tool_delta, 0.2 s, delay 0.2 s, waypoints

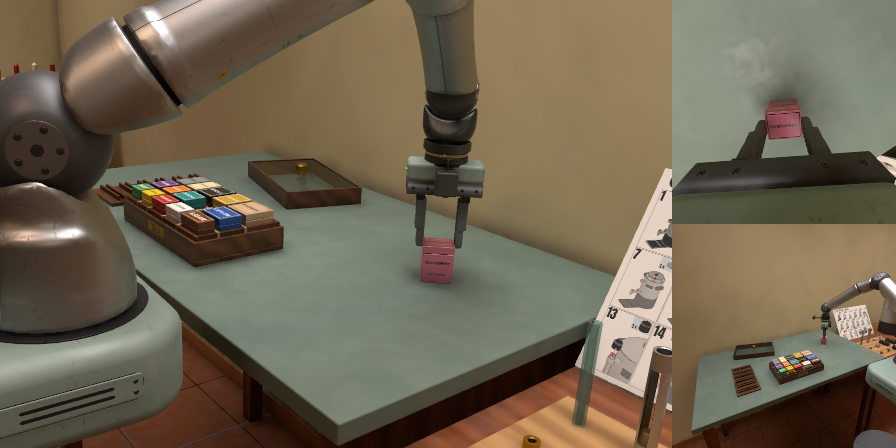R 172 344 1021, 0 100 0, 100 0 -7, 47. Base. Camera 411, 1 31 95, 100 -4 0

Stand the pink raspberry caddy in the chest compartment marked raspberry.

R500500467500500501490 B500500500
